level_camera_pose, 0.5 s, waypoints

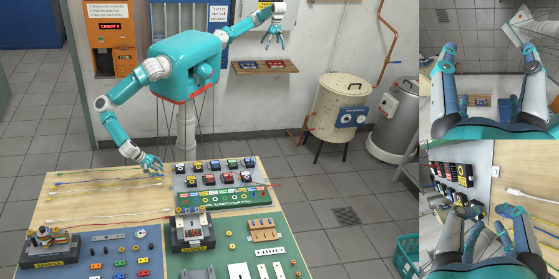R -213 1184 1290, 64 75 16, -68 47 56, 30, tips 0 -22 123, 22 0 123, 0 22 123, -22 0 123. L 413 734 1945, 0 100 0, -59 0 -81, 126, tips 0 73 123, 73 0 123, 0 -73 123, -73 0 123. Base. Camera 1267, 3 60 80, 100 -4 0
R447796573564575516432547556030t500500500i500500500m500500500r500500500 L603683736500600500441500419126t500500500i500500500m500500500r500500500 B500500500

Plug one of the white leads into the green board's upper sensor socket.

R448809565564575516432547556030i499500501r501500500
